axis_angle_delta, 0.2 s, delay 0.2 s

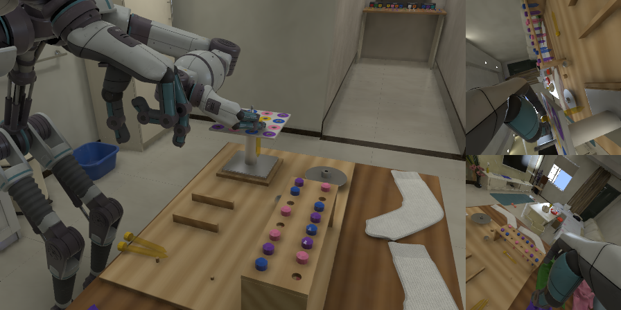R 755 -345 347, 1 0 -100, 96 26 1, 46, tips 21 12 153, 22 103 155, 9 54 93. L 735 132 190, 50 78 -38, -84 54 0, 6, tips 22 -40 153, 24 -76 155, 9 -56 78. Base. Camera 1095 -751 571, -39 80 -45, 90 44 -1

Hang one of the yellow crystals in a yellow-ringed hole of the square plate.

right position: -4.0 1.7 -5.2; rotation: -0.50 -0.06 0.86 13.7; gripper: 2.7; thumb: 0.0 1.4 0.0; index: 0.0 -1.4 0.0; middle: 0.0 0.0 0.0
left position: 0.0 0.0 0.4; gripper: 0.7; thumb: 0.0 0.1 0.0; index: 0.0 -0.1 0.0; middle: 0.0 0.1 0.1
base: 0.0 0.0 0.0
